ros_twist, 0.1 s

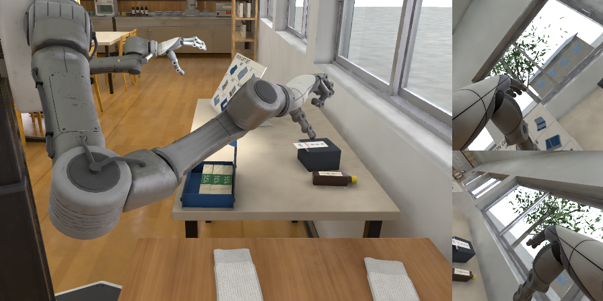R 583 -400 310, 73 10 -68, 61 35 71, 101, tips 9 -7 134, 25 108 136, 7 111 136, -11 44 71. L 580 400 303, 76 -13 -64, -58 31 -75, 104, tips 8 17 129, 24 -120 130, 7 -120 131, -11 -121 127. Base. Camera 25 -1089 573, 39 83 -39, 90 -43 0

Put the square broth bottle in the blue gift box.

right_twist: {linear: {x: 0.142, y: 0.058, z: -0.041}, angular: {x: -0.78, y: 0.57, z: 0.16}}
right_gripper: {position: 0.084}
right_thumb: {thumb_x: 0.008, thumb_y: 0.034, thumb_z: 0.000}
right_index: {index_x: 0.003, index_y: -0.028, index_z: 0.001}
right_middle: {middle_x: 0.000, middle_y: -0.037, middle_z: 0.000}
right_ring: {ring_x: 0.000, ring_y: 0.000, ring_z: 0.000}
left_twist: {linear: {x: 0.000, y: 0.000, z: 0.000}, angular: {x: 0.00, y: 0.00, z: 0.00}}
left_gripper: {position: 0.104}
left_thumb: {thumb_x: 0.000, thumb_y: 0.000, thumb_z: 0.000}
left_index: {index_x: 0.000, index_y: 0.000, index_z: 0.000}
left_middle: {middle_x: 0.000, middle_y: 0.000, middle_z: 0.000}
left_ring: {ring_x: 0.000, ring_y: 0.000, ring_z: 0.000}
cmd_vel: {linear: {x: 0.000, y: 0.000}, angular: {z: 0.00}}
